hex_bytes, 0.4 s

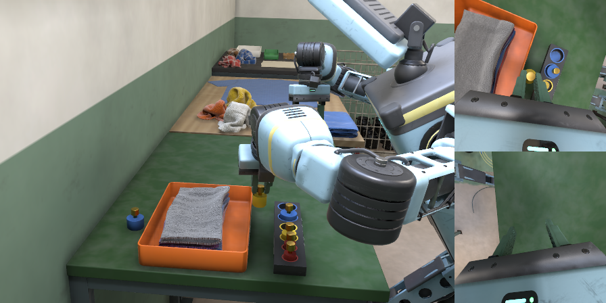R 249 374 1297, 2 99 -15, -98 -1 -19, 61. L 85 415 934, -3 87 50, 100 1 4, 17. Base. Camera 530, 1 33 94, 100 -2 0

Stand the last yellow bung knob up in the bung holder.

80080080080080080072E6DCA948B67048009DCFFF800800800
